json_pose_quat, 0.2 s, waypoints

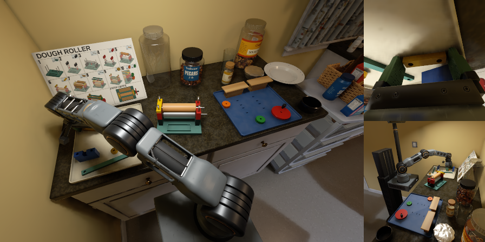R 553 405 21, 18 -8 -98, 37 93 0, 85. Base. Camera 12 142 602, 59 -20 -78, -32 -95 0
{"arm": {"position": [0.553, 0.405, 0.021], "rotation": [0.097, 0.188, 0.977, -0.020], "gripper": 0.085}, "base": [0.000, 0.000, 0.000]}

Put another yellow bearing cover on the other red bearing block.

{"arm": {"position": [0.553, 0.405, 0.022], "rotation": [0.097, 0.189, 0.977, -0.020], "gripper": 0.045}}
